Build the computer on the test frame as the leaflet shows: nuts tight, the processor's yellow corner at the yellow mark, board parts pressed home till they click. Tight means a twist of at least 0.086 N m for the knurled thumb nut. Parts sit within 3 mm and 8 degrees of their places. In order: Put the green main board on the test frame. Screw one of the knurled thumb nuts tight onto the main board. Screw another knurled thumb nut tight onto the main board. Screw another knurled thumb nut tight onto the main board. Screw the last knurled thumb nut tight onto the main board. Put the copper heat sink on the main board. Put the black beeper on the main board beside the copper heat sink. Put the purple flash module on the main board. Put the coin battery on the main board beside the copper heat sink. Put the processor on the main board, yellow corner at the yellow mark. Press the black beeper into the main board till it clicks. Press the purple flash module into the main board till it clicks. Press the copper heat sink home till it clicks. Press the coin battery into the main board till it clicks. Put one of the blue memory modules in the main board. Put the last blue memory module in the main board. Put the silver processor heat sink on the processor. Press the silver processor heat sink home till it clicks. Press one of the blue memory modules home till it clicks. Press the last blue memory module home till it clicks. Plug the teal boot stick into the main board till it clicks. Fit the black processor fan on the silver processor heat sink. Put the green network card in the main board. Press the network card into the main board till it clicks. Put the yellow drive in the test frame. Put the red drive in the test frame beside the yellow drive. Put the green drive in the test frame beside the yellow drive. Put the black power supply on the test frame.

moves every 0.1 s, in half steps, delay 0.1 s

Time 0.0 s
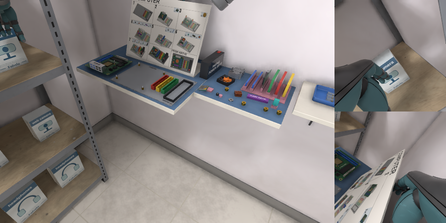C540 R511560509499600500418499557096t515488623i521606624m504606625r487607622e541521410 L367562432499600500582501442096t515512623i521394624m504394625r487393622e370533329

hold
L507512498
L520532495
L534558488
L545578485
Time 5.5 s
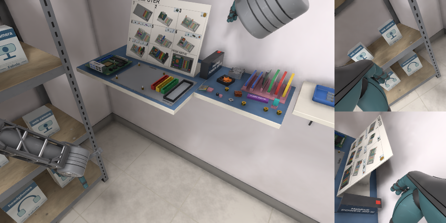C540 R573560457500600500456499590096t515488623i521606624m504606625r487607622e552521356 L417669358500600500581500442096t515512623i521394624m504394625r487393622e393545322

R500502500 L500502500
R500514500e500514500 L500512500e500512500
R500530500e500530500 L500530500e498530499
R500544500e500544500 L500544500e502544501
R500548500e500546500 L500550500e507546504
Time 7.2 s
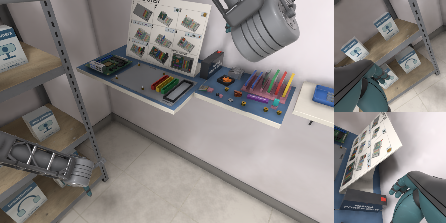C540 R570566457500600501453499588079t515500624i521593625m504594625r488595622e553533355 L417682358500600500581500441096t515512623i521394624m504394625r487393622e393558322

R415426492500470500500t500513500i500488500m500488500r500488500
R391430488500462500500t500507500i500490500m500489500r500489500
R377440486499456502500t500505500i500496500m500495500r500495500
R373456487498454501500t499500500m500500499r500497500
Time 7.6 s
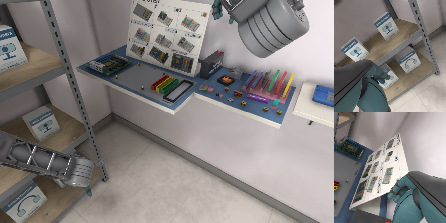C540 R549552455500600501432500573055t515511624i521581626m504581625r488582622e556530355 L417682358500600500581500441096t515512623i521394624m504394625r487393622e393558322

R372472491499454502500t501515499i500492499m500497499r500498500
R374488492499454502500t500503500i500499500m500498500
R373498494499454502500t501518498i500489499m500493500
R377500495500454500500t500495500i500503500m500500501
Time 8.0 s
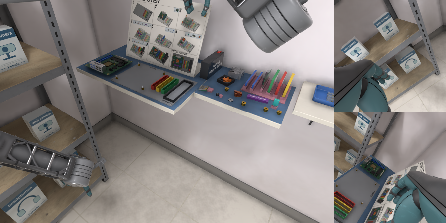C540 R523548453500600500412500547043t515520624i521576625m504579625r488580622e560530361 L417682358500600500581500441096t515512623i521394624m504394625r487393622e393558322

R379500497500454500500i500503500
R380500501499454502500
R381502504499454502500m500501500
R384508507499454502500
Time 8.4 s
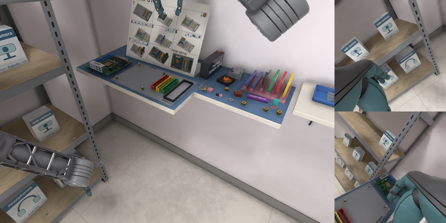C540 R498548452500600500401500515049t515515624i521579625m504579626r488580622e566529380 L417682358500600500581500441096t515512623i521394624m504394625r487393622e393558322

R386518509499454502500
R389536512499454502500
R395554516501456502500
R398568517501458502500e455512608
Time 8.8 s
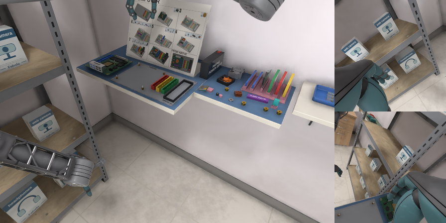C540 R475555454501600500402501482050t515514624i521579625m504579625r488580622e566525407 L417682358500600500581500441096t515512623i521394624m504394625r487393622e393558322

R400576519499458502500e427542588
R399582521499456502500e402560573
R397586522501456502500
R397588522501454502500
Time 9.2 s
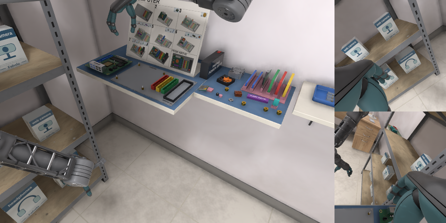C540 R455572459500600500412500453050t515514624i521579625m504579625r488580622e547536424 L417682358500600500581500441096t515512623i521394624m504394625r487393622e393558322

R398588525500454500500
R400586527500454500500
R402586528502456501500
R410580528502458501500
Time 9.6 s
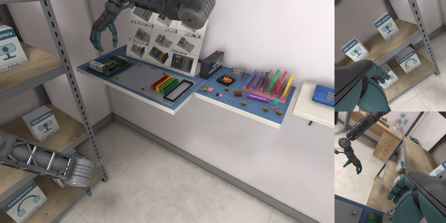C540 R434590464500600500432500427050t515514624i521579625m504579625r488580622e520542435 L417682358500600500581500441096t515512623i521394624m504394625r487393622e393558322

R421572525500462500500
R443554520500472500500
R463536513502482501500
R484518506502492501500
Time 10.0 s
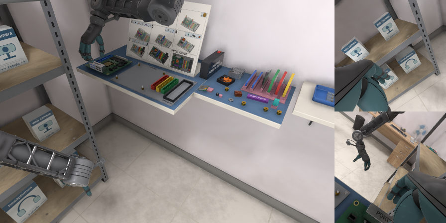C540 R421602469500600500450500414050t515514624i521579625m504579625r488580622e500540440 L417682358500600500581500441096t515512623i521394624m504394625r487393622e393558322

hold
R500502500500500500500
hold
hold
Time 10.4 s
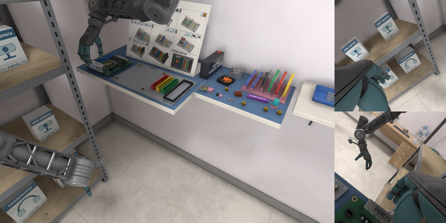C540 R420602469500600500451500413050t515514624i521579625m504579625r488580622e498540440 L417682358500600500581500441096t515512623i521394624m504394625r487393622e393558322

hold
Re506494510
Re512480524
R499498502e516470533
Re515464537
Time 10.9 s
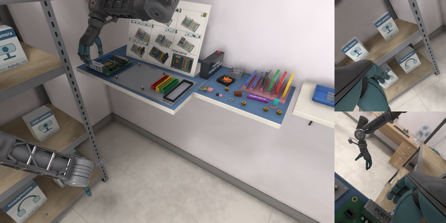C540 R420603469500600500451500413050t515514624i521579625m504580625r488580622e501536444 L417682358500600500581500442096t515512623i521394624m504394625r487393622e393558322

Re513464537
Re510462534
Re506462531
Re504462530
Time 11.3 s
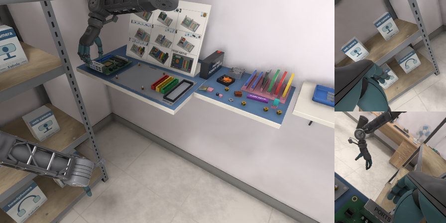C540 R420602469500600500451500413050t515514624i521579625m504580625r488580622e503529451 L417682358500600500581500442096t515512623i521394624m504394625r487393622e393558322

R499500502e501462529
Re499460529
Re495458526
Re495466519
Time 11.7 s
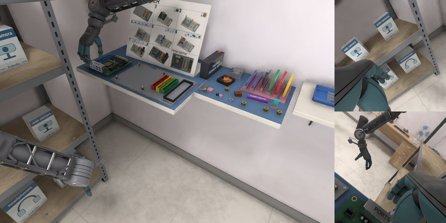C540 R420603469500600500451500413050t515514624i521579625m504580625r488580622e502520457 L417682358500600500581500441096t515512623i521394624m504394625r487393622e393559322

hold
hold
hold
R502514501
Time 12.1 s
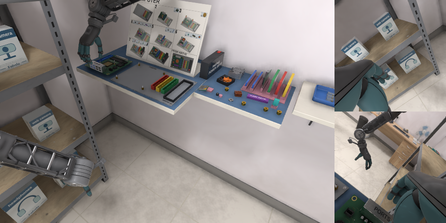C540 R420602469500600500450500413050t515514624i521579625m504579625r488580622e502518458 L417682358500600500581500441096t515512623i521394624m504394625r487393622e393558322

R506530502
R504538499
R502534499
R500520500
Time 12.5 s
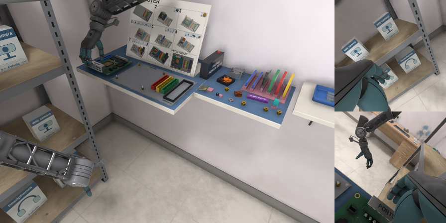C540 R421608469500600500451500413050t515514624i521579625m504579625r488580622e500521456 L417682358500600500581500441096t515512623i521394624m504394625r487393622e393558322

R499508502
hold
R500500500
Rt500505500i500495500m500495500r500495500
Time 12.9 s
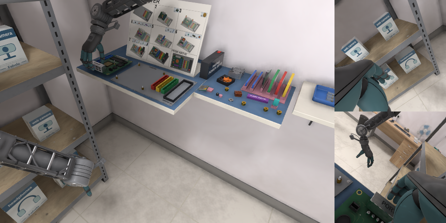C540 R421610469500600500451500413050t515514624i521579625m504579625r488580622e499522456 L417682358500600500581500441096t515512623i521394624m504394625r487393622e393558322

hold
Rt500505500i500495500m500495500r500495500
Rt500504500i500495500m500495500r500495500
Rt500504500i500495500m500495500r500495500
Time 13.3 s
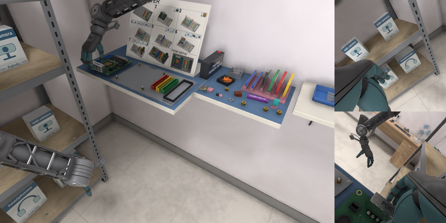C540 R421610469500600500451500413039t515520624i521573625m504574625r488574622e499522456 L417682358500600500581500441096t515512623i521394624m504394625r487393622e393558322

Ri500495500m500495500r500495500
Rt500503500i500495500m500495500r500495500
Rt500503500i500495500m500495500r500495500
Rt500504500i500495500m500495500r500495500
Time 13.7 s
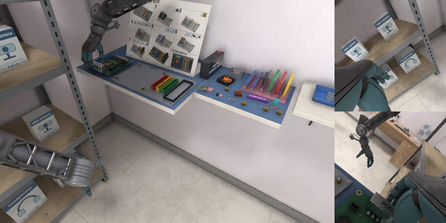C540 R421610469500600500451500413029t516523624i521567625m504567626r488567622e499522456 L417682358500600500581500441096t515512623i521394624m504394625r487393622e393558322

Rt499504500i500495500m500495500r500494500
Rt499504500i500499500m500495500r500494500
Rt500504500i500501500m500494500r500494500
Rt500501500i500499500m500499500r500495500
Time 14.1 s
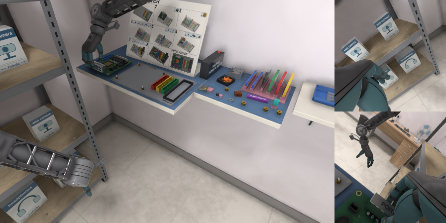C540 R421610469500600500451500413022t515526624i521565626m504562626r488561622e499522456 L417682358500600500581500441096t515512623i521394624m504394625r487393622e393558322

Rt502521494i499487496m500494497r500496499
Rt505540481i499475490m501488494r501493497
Rt508552468i499469484m501484491r501491496
Ri499470485
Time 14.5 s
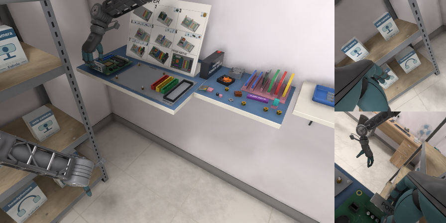C540 R421610469500600500451500413017t516529624i521562625m505561625r488559622e499522456 L417682358500600500581500441096t515512623i521394624m504394625r487393622e393558322

Rt506551468i498468484m500483491
R500498500t506550469m500483492
R500488500
R500478500
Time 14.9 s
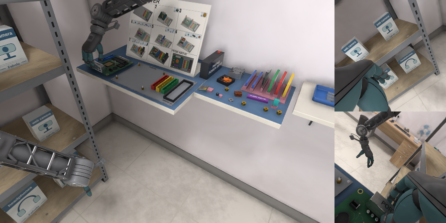C540 R421610469501600500451500413017t517530624i521562625m503560625r488558621e500522456 L417682358500600500581500441096t515512623i521394624m504394625r487393622e393558322

R499468502
R499466502e515480512
R499474502t504551468r501494498
R500488500502500501500
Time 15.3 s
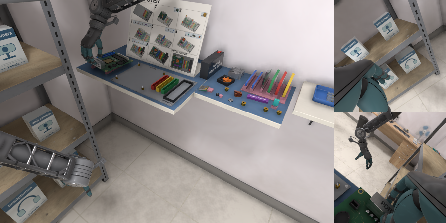C540 R421604469500600500451500413017t518529624i521562625m503560625r488557621e502519458 L417682358500600500581500441096t515512623i521394624m504394625r487393622e393559322

hold
hold
R503488503500508500500
R512476503501516498500
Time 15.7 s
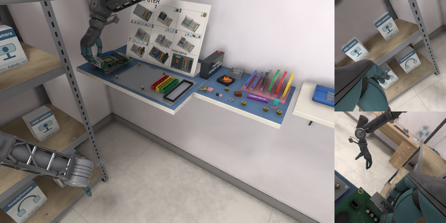C540 R421603469500600500449500414017t518529624i521562625m503560625r488557621e504518458 L417682358500600500581500442096t515512623i521394624m504394625r487393622e393559322

R524458504501532498500
R532442504501546498500t503551468
R542432505501558498500
R547432504501566498500e609450494
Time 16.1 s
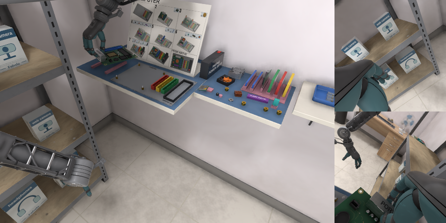C540 R427592470501600500425501433017t517529624i521562625m503560625r488557621e520513459 L417682358500600500581500441096t515512623i521394624m504394625r487393622e393559322

R549448503500570500500e603450488
R549466503500570500500
R549486503499570498500
R549494503499570498500
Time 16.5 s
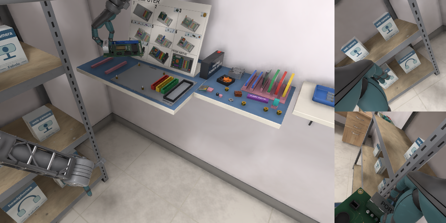C540 R437585470501600500402501478017t517529624i521562625m503560625r488557621e540504455 L417682358500600500581500441096t515512623i521394624m504394625r487393622e393559322

R549498503498570499500
R549498503498570499500t502551468
R548498504498570499500
R548498504499570498500
